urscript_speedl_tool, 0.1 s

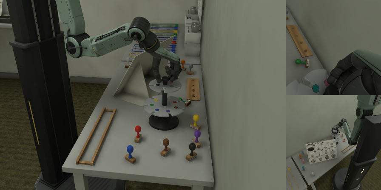R 93 503 1087, 0 100 1, 93 0 37, 34, tips 19 30 148, 31 83 150, 8 83 149, -13 49 79. Base. Camera 728, 0 47 88, 100 0 0

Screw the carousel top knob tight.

speedl(in_tool([-0.003, -0.003, 0.001, -0.01, 0.00, -1.72]), a=5)
rq_move(180)
set_thumb([0.000, 0.000, 0.000])
set_index([0.000, 0.000, 0.000])
set_middle([0.000, 0.000, 0.000])
set_ring([0.000, 0.000, 0.000])
set_base([0.000, 0.000, 0.00])
